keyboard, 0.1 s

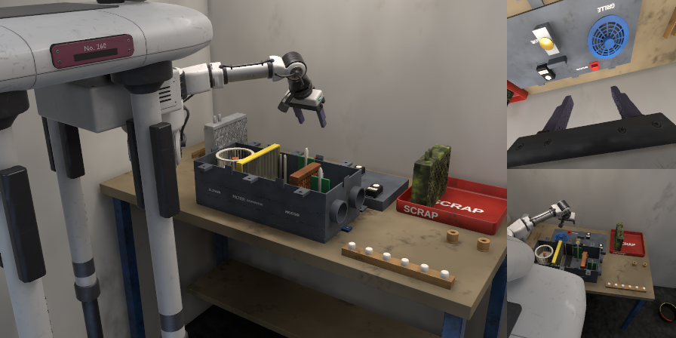R 175 485 1640, 30 87 40, -80 0 60, 70. Base. Camera 670, -1 37 93, 100 2 0

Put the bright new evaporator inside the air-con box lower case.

> a20 r1 w13
